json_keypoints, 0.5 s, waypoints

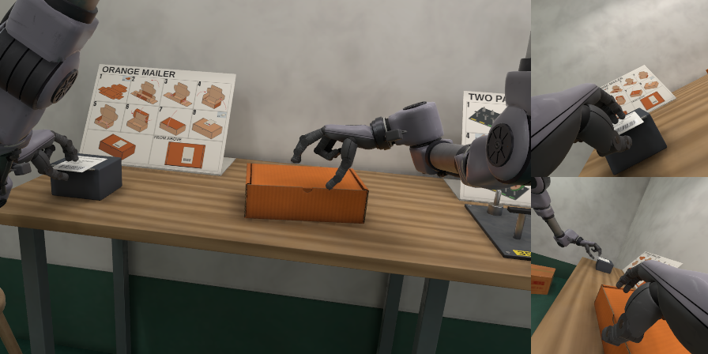R 352 -6 120, 1 52 -85, 51 73 46, 72, tips 14 3 124, 24 90 126, 5 90 125, -11 40 66, -27 37 59. L 433 515 83, 63 -37 -69, -69 15 -71, 31, tips 15 -24 125, 22 -70 125, 5 -70 125, -11 -40 66, -27 -38 60. Base. Camera -531 155 371, 95 -7 -29, -5 -100 6
{"right": {"points": [350.3, -69.0, 222.4, 328.3, -39.9, 99.1, 375.2, 27.5, 141.2], "thumb": [14.4, 3.1, 123.9], "index": [24.4, 90.2, 125.9], "middle": [5.0, 90.4, 125.4], "ring": [-11.3, 40.3, 65.9], "little": [-27.0, 37.3, 59.2]}, "left": {"points": [357.7, 558.7, 164.9, 415.7, 518.6, 64.6, 450.6, 511.2, 100.5], "thumb": [15.0, -24.1, 124.9], "index": [22.5, -69.5, 125.3], "middle": [5.0, -70.1, 125.0], "ring": [-11.3, -40.3, 66.2], "little": [-27.0, -37.5, 59.7]}, "base": [0.0, 0.0, 0.000]}

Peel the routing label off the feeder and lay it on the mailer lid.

{"right": {"points": [350.3, -68.6, 222.1, 328.3, -39.3, 98.9, 375.1, 27.9, 140.9], "thumb": [14.5, 2.9, 123.8], "index": [24.7, 90.1, 125.9], "middle": [5.0, 90.1, 125.4], "ring": [-11.4, 40.2, 65.7], "little": [-27.2, 37.2, 59.3]}, "left": {"points": [370.8, 556.5, 169.0, 430.7, 516.1, 70.8, 460.6, 509.5, 101.3], "thumb": [15.1, -30.1, 123.8], "index": [22.3, -65.9, 125.1], "middle": [5.0, -67.4, 125.0], "ring": [-11.3, -40.3, 64.8], "little": [-27.0, -37.5, 58.7]}, "base": [0.2, 0.2, 0.000]}
